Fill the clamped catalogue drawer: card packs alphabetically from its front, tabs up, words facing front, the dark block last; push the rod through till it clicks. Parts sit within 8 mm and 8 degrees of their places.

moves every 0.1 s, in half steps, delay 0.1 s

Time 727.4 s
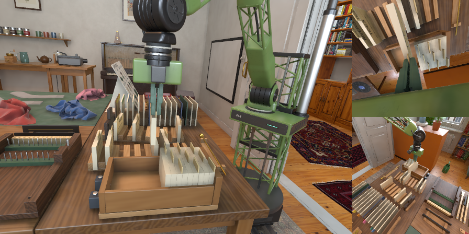C518 R492544363500600501599500515002e558429443

R525496410498496501500
R517498436
R509498464
hold
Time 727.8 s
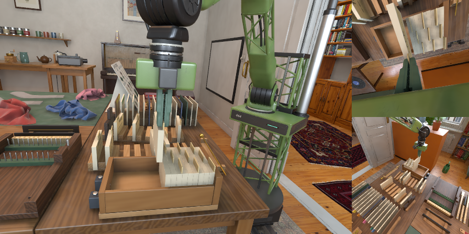C518 R497543343500600500598500518002e560438430

hold
R500498500
hold
hold
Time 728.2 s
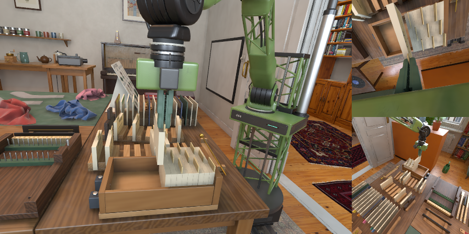C518 R497543342500600500598500518002e560438430

hold
R498512501
R498528501
R500550500
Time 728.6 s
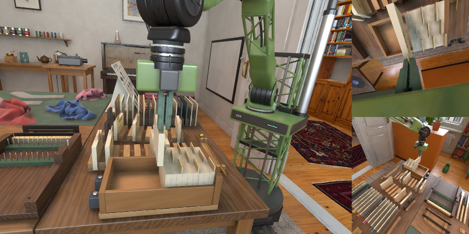C518 R497544342500600500598500518002e560439430

R501560502
R500566500
R501564502
R504558500
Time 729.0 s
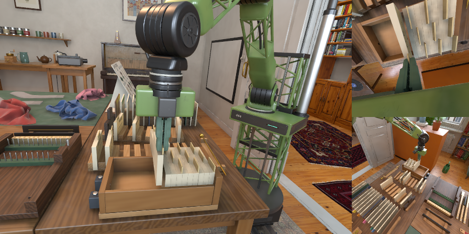C518 R497559342500600500598500518002e557444427

R506546501
R508534502
R508522502
R504510500
